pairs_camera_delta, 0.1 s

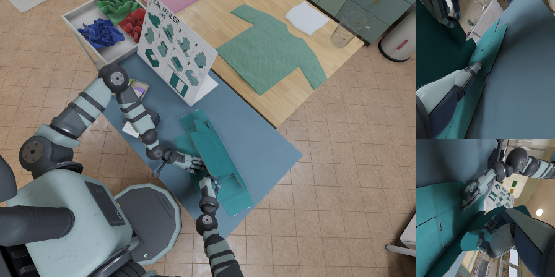R 30 162 847, 55 -22 80, -57 -80 17, 0, tips 14 30 91, 16 42 92, 5 38 52, -8 37 47. L -93 126 988, 10 33 94, -99 -7 13, 25, tips 47 -87 63, 22 -120 82, 3 -130 85, -15 -121 83. Base. Camera 1814, 6 -33 -94

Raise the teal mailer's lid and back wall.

R: position x=+32 y=-23 z=-18 rotation rx=-1.2 ry=+1.2 rz=+2.2 thumb thumb_x=+3 thumb_y=+17 thumb_z=-11 index index_x=+4 index_y=-16 index_z=-15 middle middle_x=+0 middle_y=+0 middle_z=+1 ring ring_x=+0 ring_y=+0 ring_z=+0 | L: position x=-9 y=+4 z=+16 rotation rx=+0.1 ry=-4.4 rz=+2.6 grip=-15 thumb thumb_x=+0 thumb_y=+0 thumb_z=+0 index index_x=+0 index_y=+4 index_z=+4 middle middle_x=+2 middle_y=+25 middle_z=+20 ring ring_x=+2 ring_y=+5 ring_z=+5 | base forward=+0 left=+0 turn_left=+0.0
